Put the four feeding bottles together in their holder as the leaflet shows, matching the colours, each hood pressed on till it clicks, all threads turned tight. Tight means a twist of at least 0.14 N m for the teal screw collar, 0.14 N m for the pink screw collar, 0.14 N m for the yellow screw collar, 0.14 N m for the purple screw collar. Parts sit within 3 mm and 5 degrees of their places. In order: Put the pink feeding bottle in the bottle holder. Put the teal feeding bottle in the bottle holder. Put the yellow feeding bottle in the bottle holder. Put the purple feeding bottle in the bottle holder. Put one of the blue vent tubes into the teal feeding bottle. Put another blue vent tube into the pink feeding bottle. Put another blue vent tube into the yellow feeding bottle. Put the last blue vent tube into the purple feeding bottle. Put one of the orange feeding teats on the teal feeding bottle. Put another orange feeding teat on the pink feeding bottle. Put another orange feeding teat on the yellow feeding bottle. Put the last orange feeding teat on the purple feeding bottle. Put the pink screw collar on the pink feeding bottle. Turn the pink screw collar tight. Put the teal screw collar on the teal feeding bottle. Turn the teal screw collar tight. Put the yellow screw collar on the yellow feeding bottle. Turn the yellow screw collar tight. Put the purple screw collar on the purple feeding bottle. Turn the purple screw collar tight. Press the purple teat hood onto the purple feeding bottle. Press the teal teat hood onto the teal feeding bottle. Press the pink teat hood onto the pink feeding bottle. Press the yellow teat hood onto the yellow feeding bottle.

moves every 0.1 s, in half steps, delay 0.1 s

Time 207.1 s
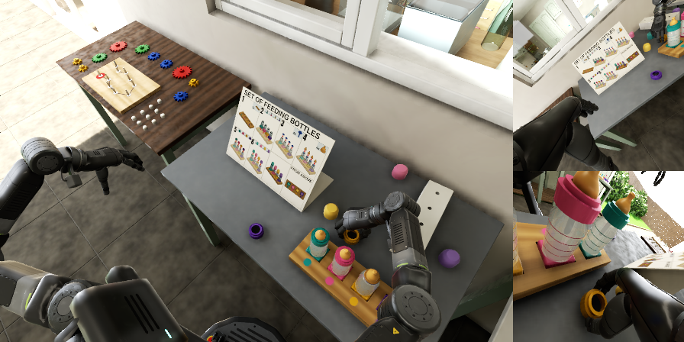C554 R555736352500600500402500521044t515514624i524575625m506573625r490541558l479540553e559673279 L383669374500600500427500431096t515512623i521394624m504394625r487393622l472396602e317653306

R501392499500476500500
R500370492500460500500
R500362480500448500500r499502499l500501500
R502368458499436501500e494426511
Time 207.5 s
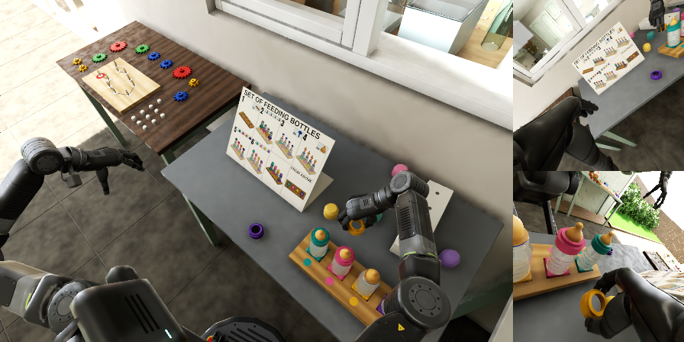C554 R555714351500600501400500501044t515514624i524575625m506573625r490541556l478541551e560663281 L383669374500600500427500431096t515512623i521394624m504394625r487393622l472396602e317653306

R503380431499426501500e508430491
R506404400497420500500e529438459
R506430377499420499500e546440430
R507452361497426500500e550434409
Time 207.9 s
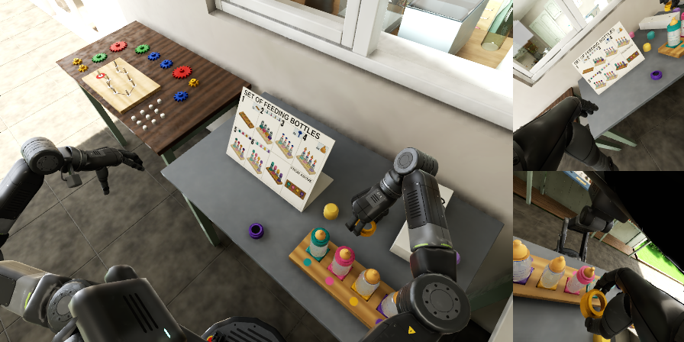C554 R555692337501600501412501453044t515514624i524575625m506573625r490543556l478542551e562650279 L383669374500600500427500431096t515512623i521394624m504394625r487393622l472396602e317653305

R505464357497434503500e544426398 Le501496501
R503506383497448503500e527440418
R500560417497460503500e519482449
R501586459496474501500e510512481
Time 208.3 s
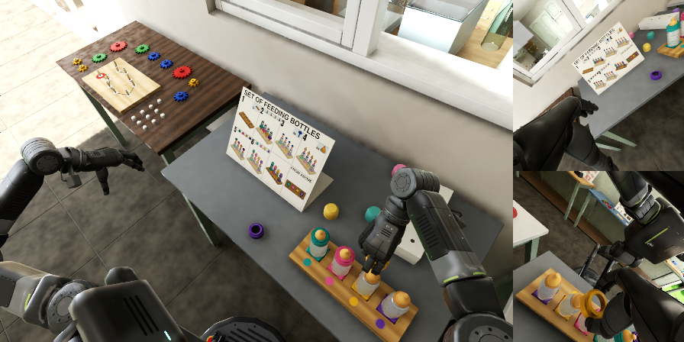C554 R555688312500600501439501421044t515514624i524575625m506573625r490543556l478542551e571638260 L383669373500600500427500431096t515512623i521394624m504394625r487393622l472396602e317653305

R501580484499486501500e504520499
R501550499
R501524499500498500500
hold
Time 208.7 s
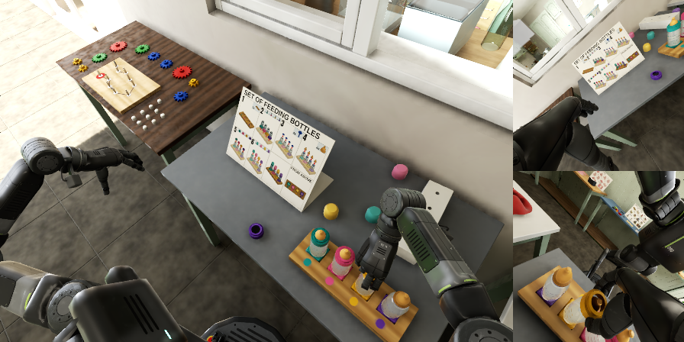C554 R555701309500600500446500416044t515514624i524575625m506573625r490543556l478542551e572641258 L383669374500600500427500431096t515512623i521394624m504394625r487393622l472396602e317653305

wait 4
R500502500
hold
Ri498488498m500489497
hold
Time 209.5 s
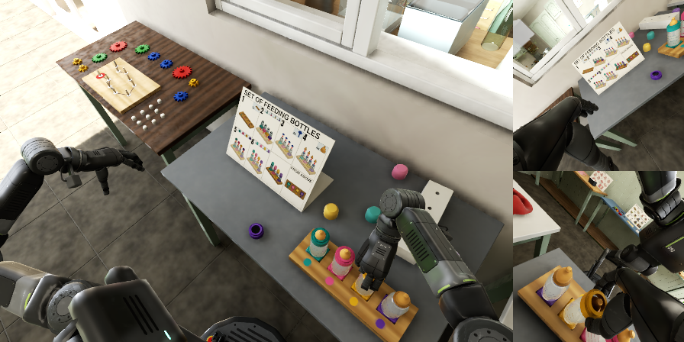C554 R555701309500600500446500416044t515514624i524575625m506573625r490543556l478542551e572641258 L383669374500600500427500431096t515512623i521394624m504394625r487393622l472396602e317653305

hold
R500504500
R500508500
R500512500
R501514499
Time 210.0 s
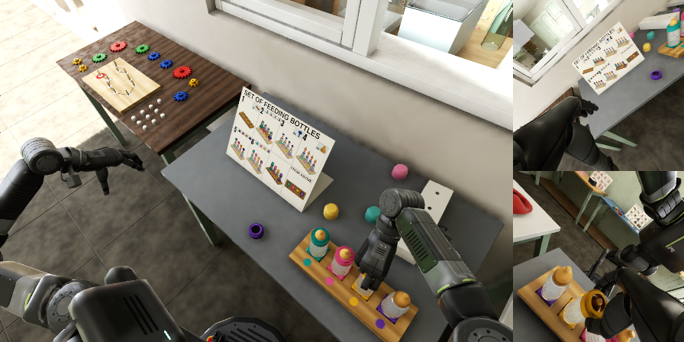C554 R555701309500600500446500416044t515514624i523575626m506573625r490543556l478542551e572641258 L383669374500600500427500431096t515512623i521394624m504394625r487393622l472396602e317653305

R501514499
R501514499
R501514499
R503514500
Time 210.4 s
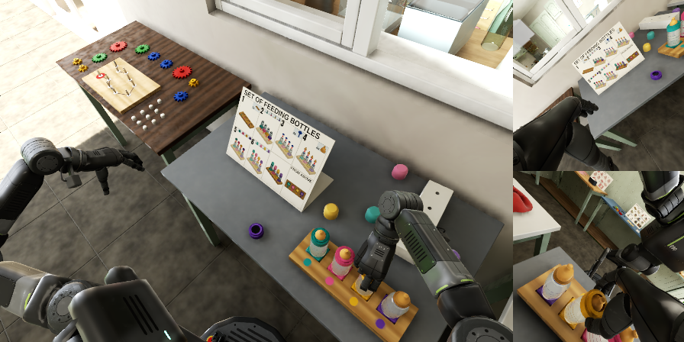C554 R555704309500600500446500416044t515514624i523575626m506573625r490543556l478542551e572642258 L383669374500600500427500431096t515512623i521394624m504394625r487393622l472396602e317653305

R503512500
hold
hold
hold
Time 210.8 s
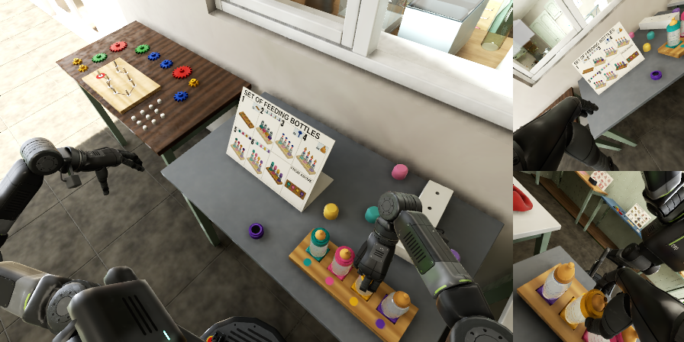C554 R555705309500600500446500416044t515514624i523575626m506573625r490543556l478542551e572643259 L383669374500600500427501431096t515512623i521394624m504394625r487393622l472396602e317653305

R501508501500526500500
R501508501500554500500
R503508500500584500500e516502449
R503508500500602500500e519498432
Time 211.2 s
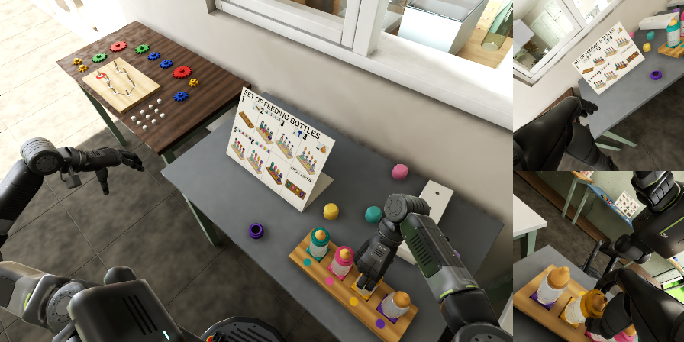C554 R555705309500600500429500430044t515514624i523575626m506573625r490543556l478542551e573644256 L383669374500600500427500431096t515512623i521394624m504394625r487393622l472396602e317653305

R503508500500612500500e520502416
R503508500501614501500e519506406
R503508500501614501500e514506399
R503508500501614501500
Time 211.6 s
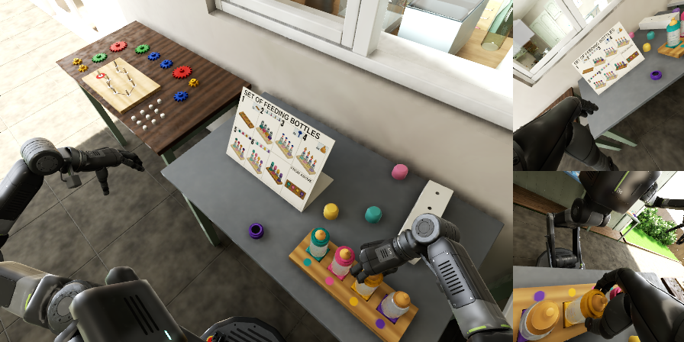C554 R555705309501600500400501496044t515514624i523574626m506573625r490543556l478542551e576644242 L383669374500600500427500431096t515512623i521394624m504394625r487393622l472396602e317653305

R503508500500614500500
R503508500500612500500
R503508500500606500500
R503508500501600501500
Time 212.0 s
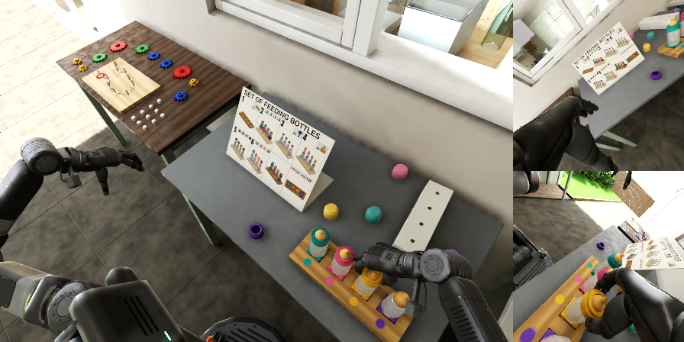C554 R555705309501600499425501566044t515514624i523574626m506573625r490543556l478542551e577646223 L383669373500600500427501431096t515512623i521394624m504394625r487393622l472396602e317653305

R503508500501594501500e489506442
R501508499501590501500e491504458
R501508499500586500500e494502475
R501510499500584500500
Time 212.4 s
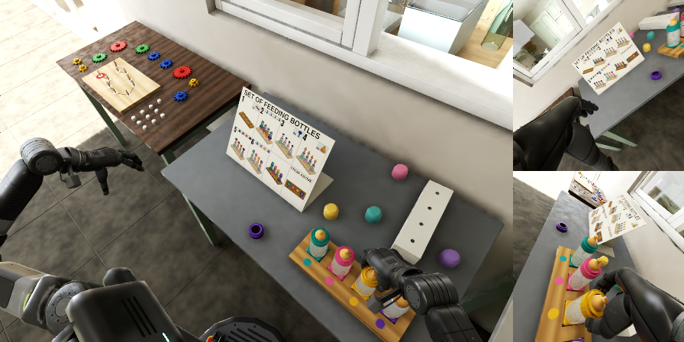C554 R556705309500600500478500597044t515514624i523574626m506573625r490543556l478542551e575648211 L383668373500600500427500431096t515512623i521394624m504394625r487393622l472396602e317652305

R501508501500584500500
R501508501500586500500
R500508500499594499500
R501508499499600499500e509476573
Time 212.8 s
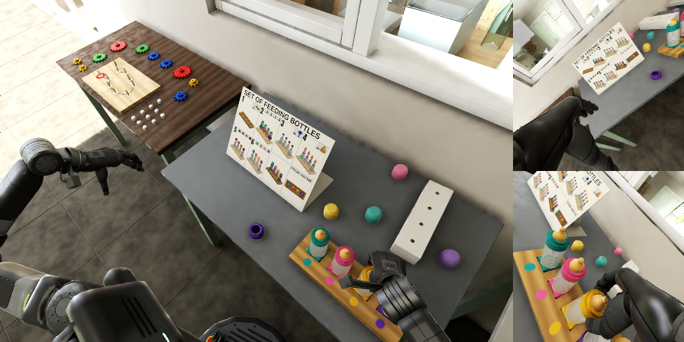C554 R556705309500600500534500594044t515514624i523574626m506573625r490543556l478542551e575648211 L383669373500600500427500431096t515512623i521394624m504394625r487393622l472396602e317652305

R500510500500606500500e510466596
R500508500500610500500
R500508500499614499500
R501508499497614500500e487474625
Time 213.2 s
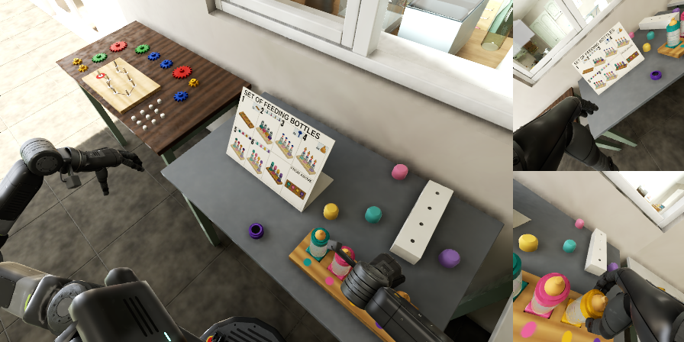C554 R556705309499600501587500549044t514514624i523574626m506573625r490543556l478542551e577643228 L383669373500600500427501431096t515512623i521394624m504394625r487393622l472396602e317653306

R500508500497602500500
R500508500499584499500
R500508500499552499500
hold
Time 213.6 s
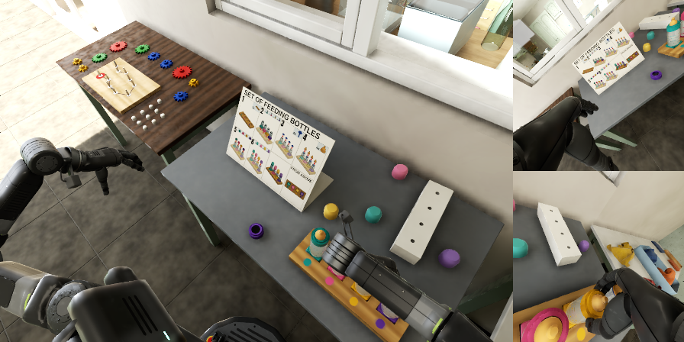C554 R556705309500600501599500487044t514514624i523574626m506573625r490543556l478542551e575640248 L383669374500600500427500431096t515512623i521394624m504394625r487393622l472396602e317653305

hold
hold
R503504500500500500500
hold
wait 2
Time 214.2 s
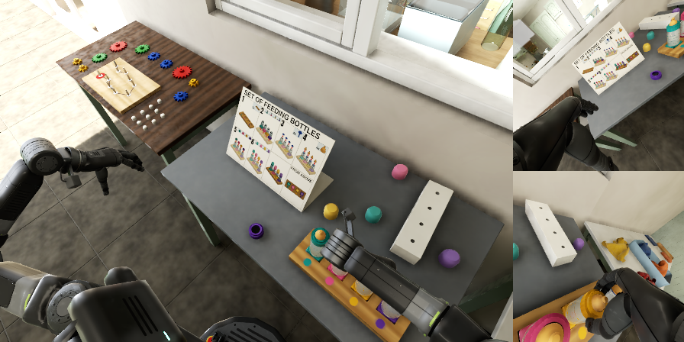C554 R556705309501600500598499483044t514514624i523574626m506573625r490543556l478542551e574640251 L383669374500600500427500431096t515512623i521394624m504394625r487393622l472396602e317653305

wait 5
Rt501512499i499494499m500495499
R501508501499496501500t500501500i500499500m500499500
R501508501499476501500t500499500i500501500m500501500
R501508501499448501500t500499500i500502500m500502500
R501508501500420500500t500499500i500502500m500502500
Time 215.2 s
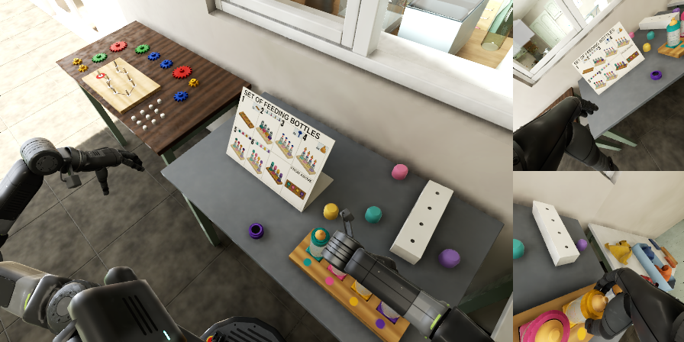C554 R556705309500600500600500493048t514512624i523576626m506575625r490543556l478542551e574641250 L383669374500600500427500431096t515512623i521394624m504394625r487393622l472396602e317653305

R501506501501400501500t500498500i500503500m500503500e516506395
R501504499501390501500t500494500i500508500m500510500r500499504l501498502
R500502500501388501500t500495500i500507500l500499503
R500502500501390501500t500499500m500505500r500498507l501498505
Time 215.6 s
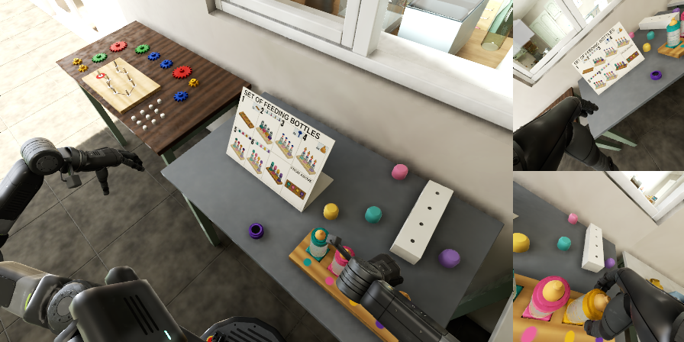C554 R556706309500600499582501557058t514508625i523582626m506582626r490542558l478541552e577643232 L383669374500600500427500431096t515512623i521394624m504394625r487393622l472396602e317653305

R500500500503394500500l500499503
R501500501503402500500t501502500r500501503
R501502501501410501500r500500502l500500502
R503502503501416501500r500500502
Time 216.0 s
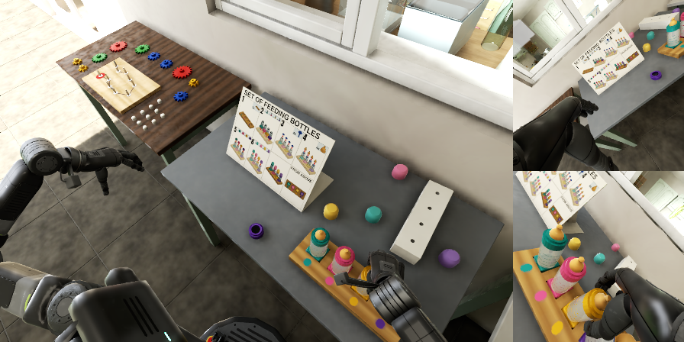C554 R555706309501600499526501596060t515509624i523584626m506584626r490541563l478540556e575648213 L383668373500600500427501431096t515512623i521394624m504394625r487393622l472396602e317653305

R501502501501418501500e498498490
R501502501501416501500r500500501l501500502
R501502501501414501500r500499501
R501504501501412501500
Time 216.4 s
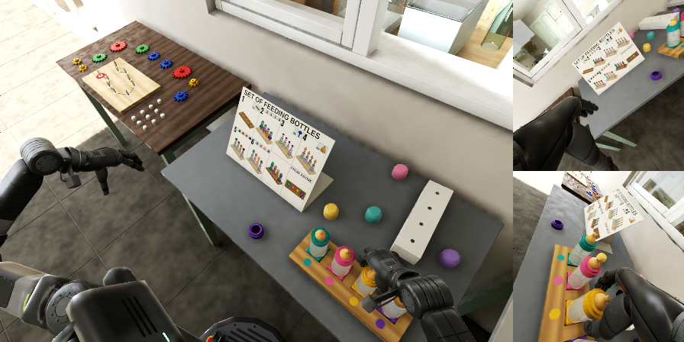C554 R555706309501600499470501596060t515509624i523584626m506584626r490541565l478540558e574649210 L383668373500600500427500431096t515512623i521394624m504394625r487393622l472396602e317652305

R500502503501408501500l500499501
R500502503499402501500
R501502501499394501500
R501502501501388501500e505490598
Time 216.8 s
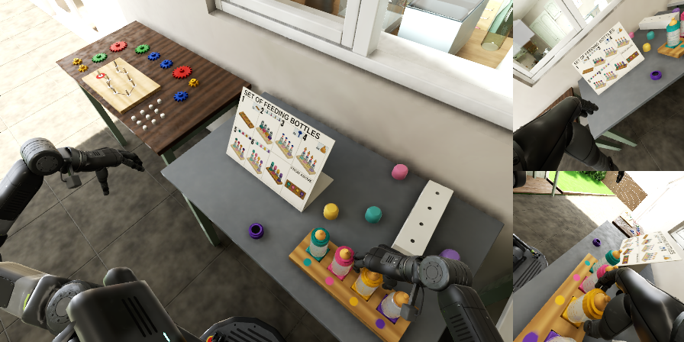C554 R555706309500600499419501559060t515509624i523584626m506584626r490540566l478539560e576648220 L383669373500600500427500431096t515512623i521394624m504394625r487393622l472396602e317652305

R501502501501386501500
R500502500500386500500
R500502500499388499500e487492599
R500504500499388499500e480478598
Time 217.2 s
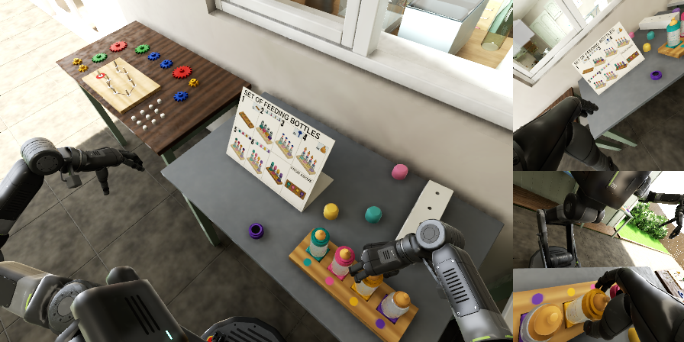C554 R555706309499600501401499486060t515509624i523584626m506584626r490540566l478539560e577647239 L383669374500600500427500431096t515512623i521394624m504394625r487393622l472396602e317653306

R500504500499388499500
R503502500499398499500
R503504500499414499500e482488550
R503502500499446499500
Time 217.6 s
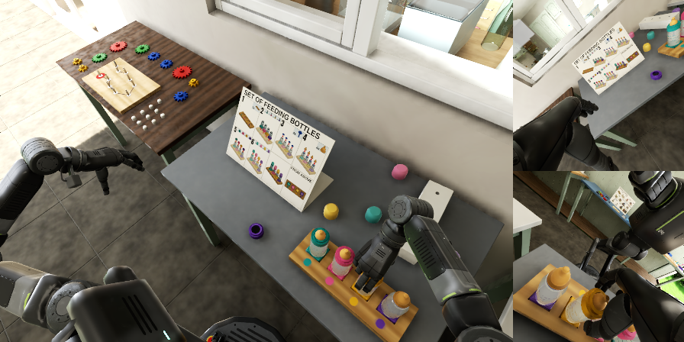C554 R555706309499600500435499424060t515509624i523584626m506584626r490540566l478539560e573645255 L383669374500600500427500431096t515512623i521394624m504394625r487393622l472396602e317652305

hold
R503502497501496499500
hold
hold
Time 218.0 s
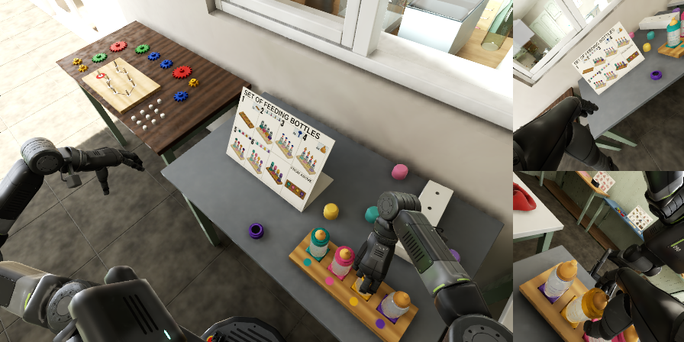C554 R555706309500600500449500414060t515509624i523584626m506584626r490540566l478539560e572644259 L383669374500600500427500431096t515512623i521394624m504394625r487393622l472396602e317653305

Rt500505500i500496500m501495500
hold
Rt500505500i500496500m500495500
Rt500504500i500495500m500495500
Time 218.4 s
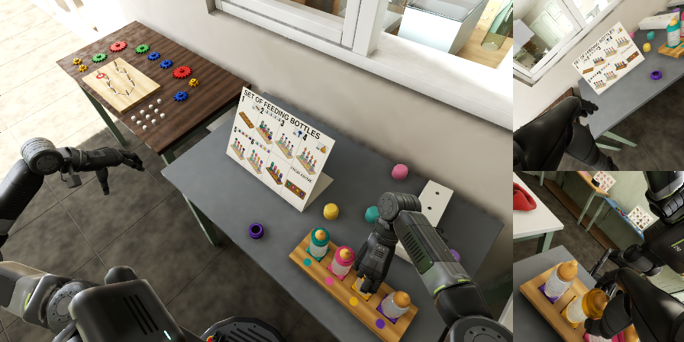C554 R555706309500600500448500414053t515513625i523581626m507580626r490540566l478539560e572644259 L383669374500600500427500431096t515512623i521394624m504394625r487393622l472396602e317653305

Rt500504500i500495500m500495500
R500504500500504500500t500504500i500495500m500498500
R500504500500526500500i500498499m500498499
R501504499500552500500t500512498i500495499m500495498r500501498l501501498
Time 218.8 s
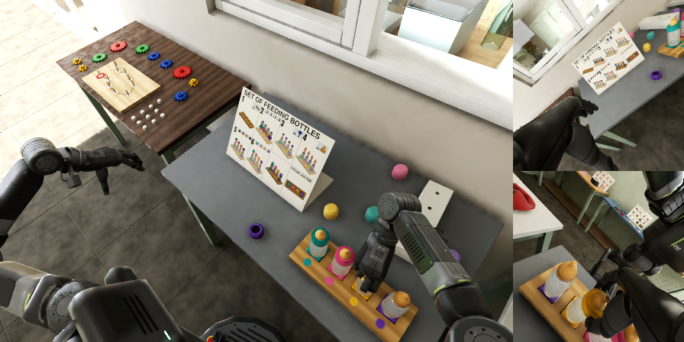C554 R555706309500600500446500416048t515514625i524577626m506577626r490540566l478539560e572644259 L383669374500600500427500431096t515512623i521394624m504394625r487393622l472396602e317653305

R501504499500580500500t502520496i499491498m500490497r500500497e515502456
R501504499500600500500t502522496i499490499l501501497
R501502499500610500500t502522496i499488498m499488497r500500497
R503502497501610501500r500500497l501500498e519502406
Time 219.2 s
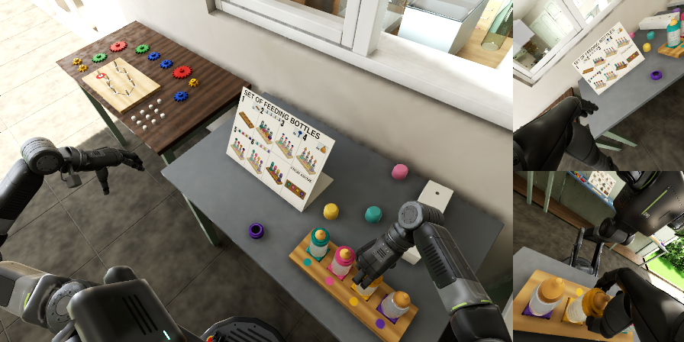C554 R555706309501600500409500457045t515517624i524577625m507577625r490540563l479540557e575645251 L383669374500600500427500431096t515512623i521394624m504394625r487393622l472396602e317652305

R501502499501612501500r500500497l500500498
R500502500501612501500r500500497l500500498
R500502500500612500500e503502394
R500504500501610499500t503522495r500501497l500501498
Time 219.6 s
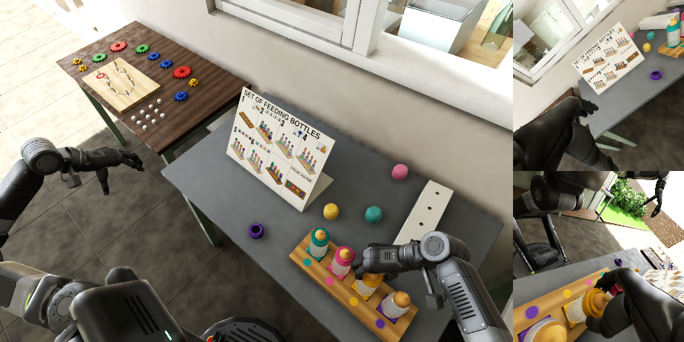C554 R555706309500600499405500532045t515516624i524576625m506576625r490540560l479540554e577647232 L383669374500600500427500431096t515512623i521394624m504394625r487393622l472396602e317653305

R500502500501604499500
R500502500503598500500
R500504500501592501500r500501498l500501498
R500504500501588501500
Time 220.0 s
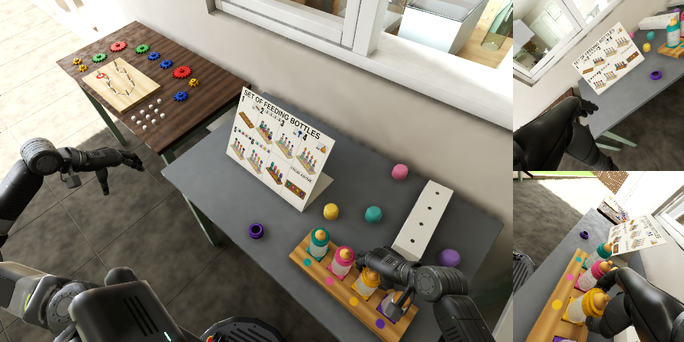C554 R556706309500600500449501586045t515516624i524576625m506576625r490541558l478541553e576648215 L383669373500600500427500431096t515512623i521394624m504394625r487393622l472396602e317653305

R499504501500584500500
R499504501499582499500t503522496r500502499
R501504501499582499500
R501504501500586500500
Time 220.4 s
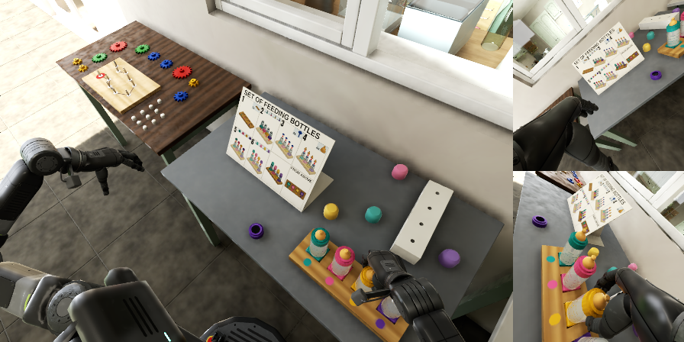C554 R555706309500600500503501600045t515516624i524576625m506576625r490543556l478542551e574650209 L383669373500600500427500431096t515512623i521394624m504394625r487393622l472396602e317653305

R501504501500594500500e512484548
R501504501499600499500
R501504501499606499500e510470602
R501504501499610499500
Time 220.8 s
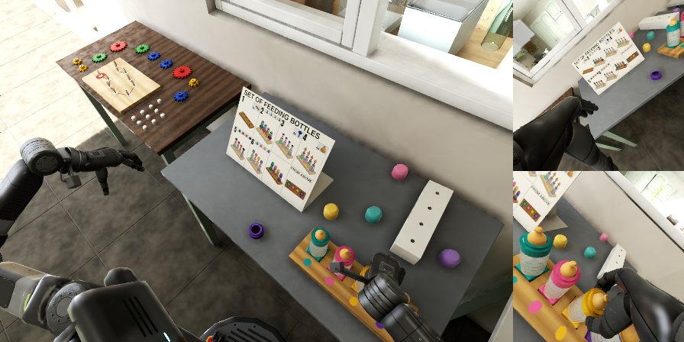C554 R555706309499600500562500579045t515516624i524576625m506576625r490543556l478542551e576647217 L383668373500600500427500431096t515512623i521394624m504394625r487393622l472396602e317653305

R501504501497614497500e499470633
R501504501496612499500
R501504501496600499500e484482611
R501504501496584499500
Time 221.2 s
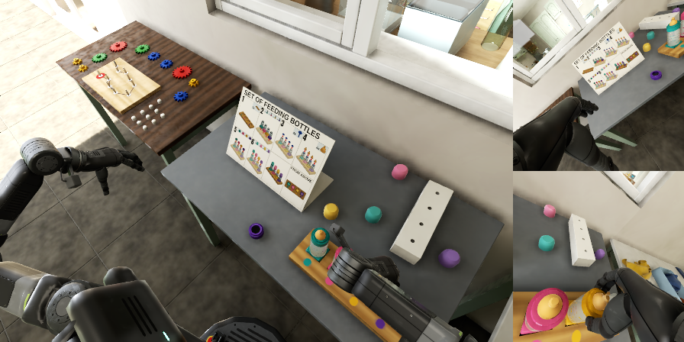C554 R555706309499600501599501516045t515516624i524576625m506575625r490543556l478542551e576643240 L383669374500600500427500431096t515512623i521394624m504394625r487393622l472396602e317652305

R501502499497552497500
R501504499497522500500
hold
hold
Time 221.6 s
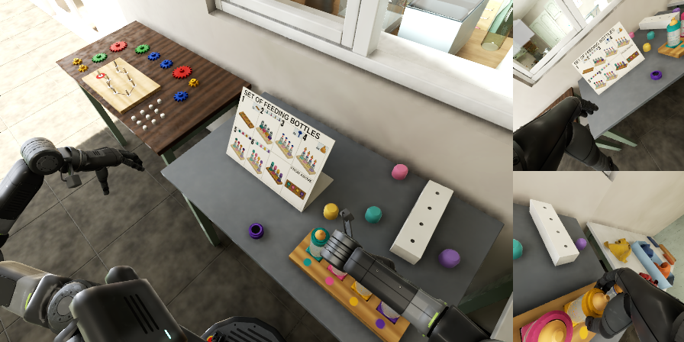C554 R555706309500600500599500485045t515516624i524576625m506575625r490543556l478542551e574643251 L383669374500600500427500431096t515512623i521394624m504394625r487393622l472396602e317653305

hold
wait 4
Rt501512498i499494499m500495499
R501504501500496500500t499500500i500499500m500499500
R501504501500476500500t500499500i500501500m500501500
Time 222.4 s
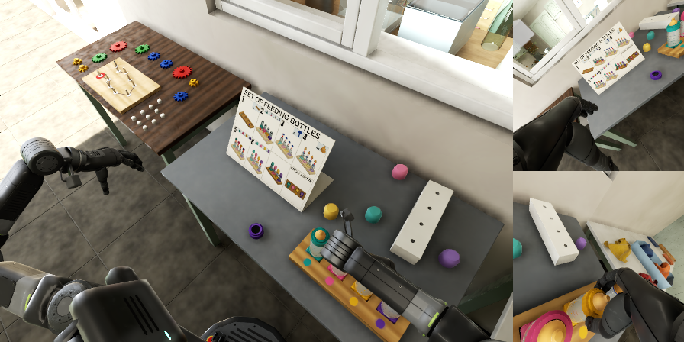C554 R555706309500600499599500485045t515516624i524577625m506576625r490543556l478542551e574643251 L383669374500600500427500431096t515512623i521394624m504394625r487393622l472396602e317653305

R503504500500448500500t500499500i500502500m500502500
R501504499501420501500t500499500i500503500m500503500e515498422
R501504499501400501500t500498500i500503500m500503500
R501504499501390501500t500494500i500505500m500507500r500498504l501498502
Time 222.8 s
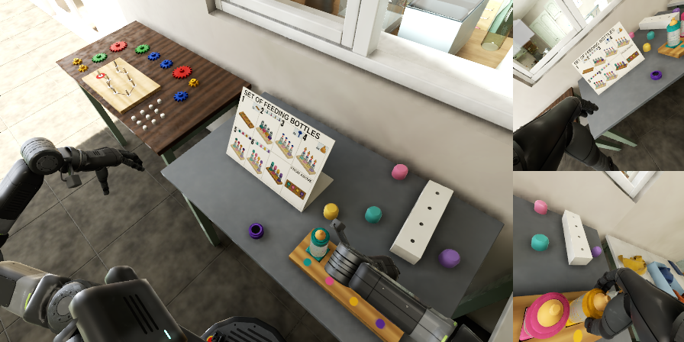C554 R555707309500600499597500525051t515513624i524579625m506579625r490543556l478542551e576643243 L383669374501600500427500431096t515512623i521394624m504394625r487393622l472396602e317653305

R501504499500388500500t500496500m500505500l501498503
R501502499501392501500r500498507l501498506
R503502500501396501500l500499504
R503502500501402501500r500500503
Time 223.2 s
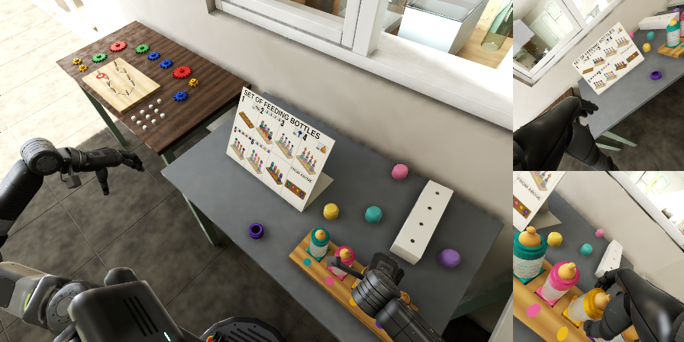C554 R555707309500600499554501584059t515509624i524583625m506584625r490541561l479539556e576647220 L383669373500600500427500431096t515512623i521394624m504394625r487393622l472396602e317653305

R501502501501410501500r500500502l500500502
R503502503503414503500r500500502
R503502503503418503500e497494492 Le503500503
R503502503501420501500r500500502l500500502
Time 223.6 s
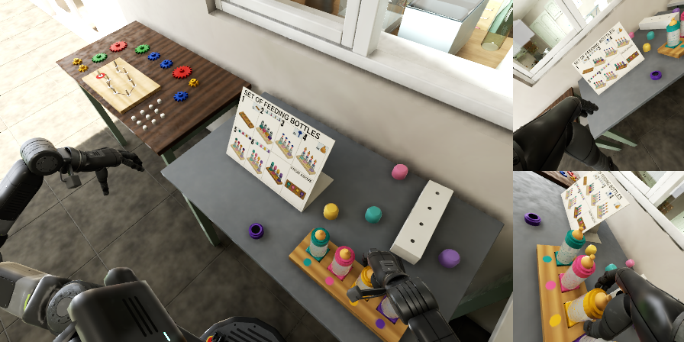C554 R555707309500600499495501600060t515509624i524584625m506584625r490541564l479539558e574650210 L383669373500600500427501431096t515512623i521394624m504394625r487393622l472396602e317653305

R501502501501416501500
R501504501500412500500
R501502501501406501500
R500502503500398500500
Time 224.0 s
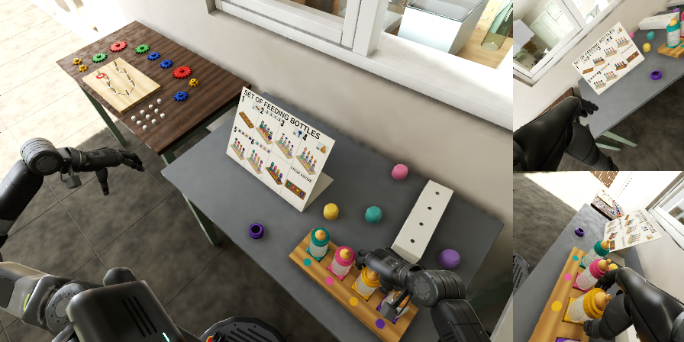C554 R556707309501600500442501582060t515509624i524584625m506584625r490541566l478539560e575648214 L383669373500600500427501431096t515512623i521394624m504394625r487393622l472396602e317653305

R500504503499392501500
R500504503499388501500
R500502500500388503500
R500502500500386500500e493494602
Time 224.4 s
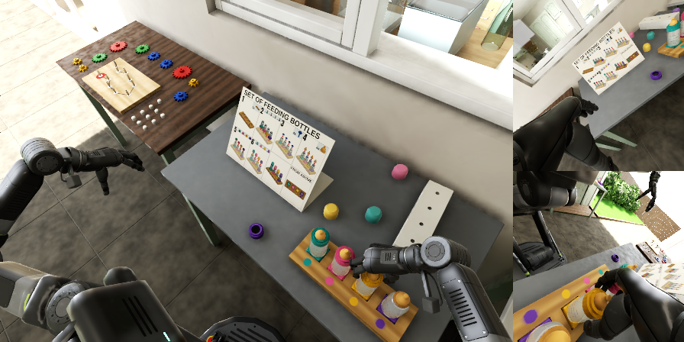C554 R556707309500600500402500522060t515509624i524584625m506584625r490541566l478539560e577648230 L383669374500600500427500431096t515512623i521394624m504394625r487393622l472396602e317653305

R500502500500386500500e486486601 Le503500506
R501502501499388499500e480478595
R501500501499390499500
R501506499500398497500
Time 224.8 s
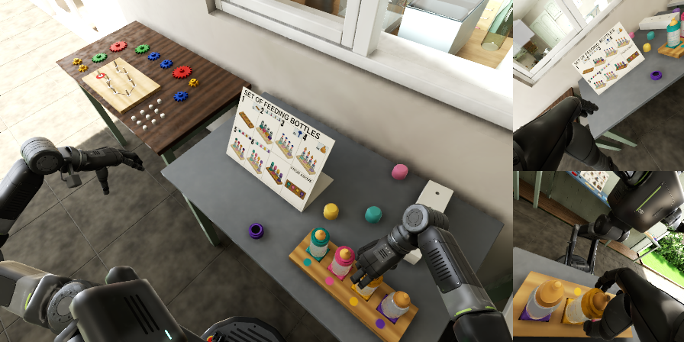C554 R555706309499600500415499448060t515509624i524584625m506584625r490541566l478539560e575647249 L383668374500600500427500431096t515512623i521394624m504394625r487393622l472396602e317653306

R501504499499412499500e482486547
R503502497499446499500
R504502499499476499500
hold
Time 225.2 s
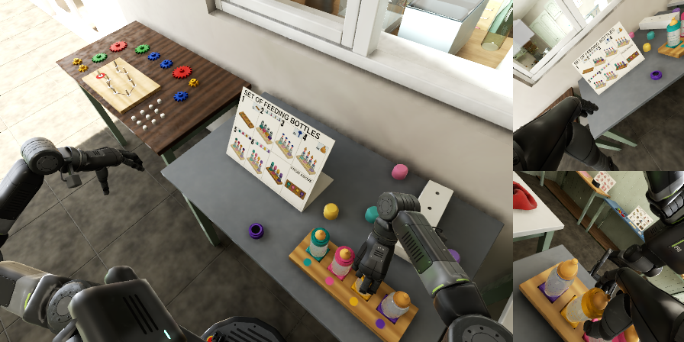C554 R555706309499600500450499413060t515509624i524584625m506584625r490541566l478539560e572645259 L383669374500600500427500431096t515512623i521394624m504394625r487393622l472396602e317653305

hold
R501502499
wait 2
R499500499
hold
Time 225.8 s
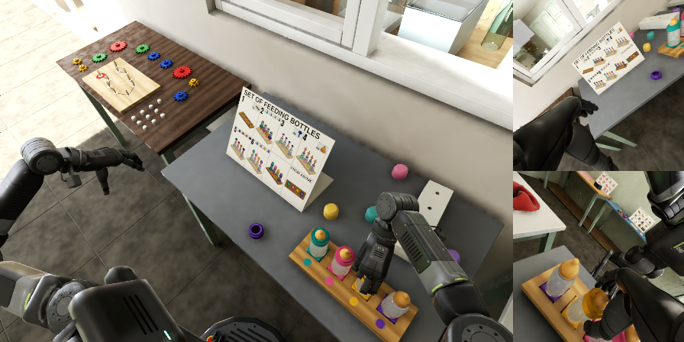C554 R555707309500600499451499413060t515509624i524584625m506584625r490541566l478539560e572645260 L383669374500600500427500431096t515512623i521394624m504394625r487393622l472396602e317653305

hold
hold
Rt500505500i500495500m500495500
hold
Rt500505500i500495500
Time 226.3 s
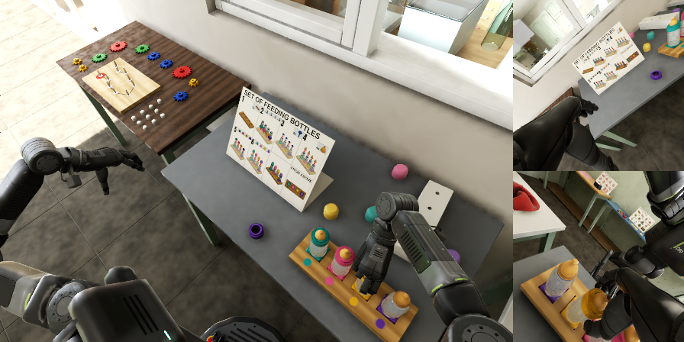C554 R555706309500600499451499413055t515511624i524581625m506582625r490541566l478539560e572645260 L383669374500600500427500431096t515512623i521394624m504394625r487393622l472396602e317653305

Rt500504500i500495500m501495500
Rt500504500i500495500
R501502499500504500500t500499500i500500501m500495500
R501504499500526500500t500501500i499500500m499500500
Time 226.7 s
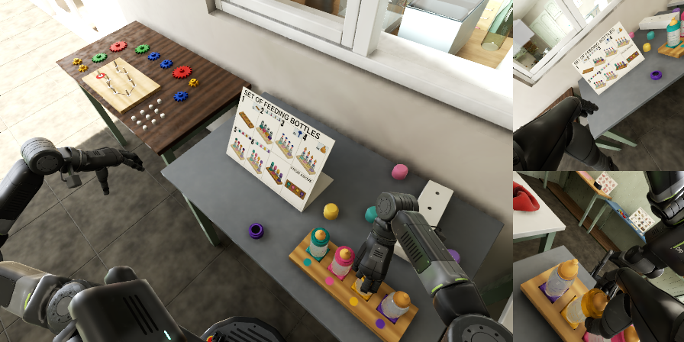C554 R555706309500600499451499413048t515514624i524577625m507577625r490541566l478539560e572645260 L383669374500600500427500431096t515512623i521394624m504394625r487393622l472396602e317653305

R503504500501556499500t500514498i499494499m500495499r500500499l501500498
R504504499501586499500t502528494i499487497m500489497r500500497l501500497e518504447
R503502497500606500500t503535490i499483496m500484495
R501502499501616501500t504533491i498483496r500500497l501500497e522504412
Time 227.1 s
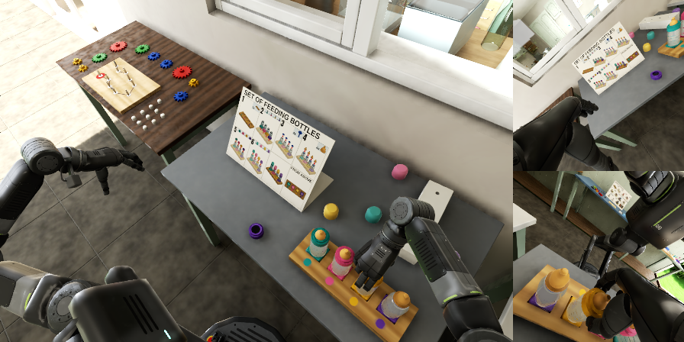C554 R555707309501600500420500441044t514517624i524577625m506576625r490541564l479539558e574646255 L383669374500600500427500431096t515512623i521394624m504394625r487393622l472396602e317653305

R501502499501614501500t504534490i498481496m499482494r499500497
R500502497501588501500l500500498
R499502499501560501500t505534490r500500497l500500498e506498445
R500502500500542500500 Le501498504
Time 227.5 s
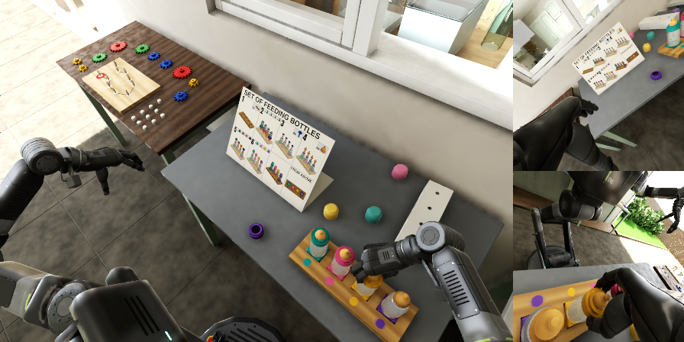C554 R555707309500600500400500505044t514517624i524576625m506575625r490540561l479539555e577647238 L383669373500600500427500431096t515512623i521394624m504394625r487393622l472396602e317653306

R500502500500540500500m500483495r500501497l500501498
R500502500500540500500
R499504499501544501500
R500504500500568500500r500501498l500501498
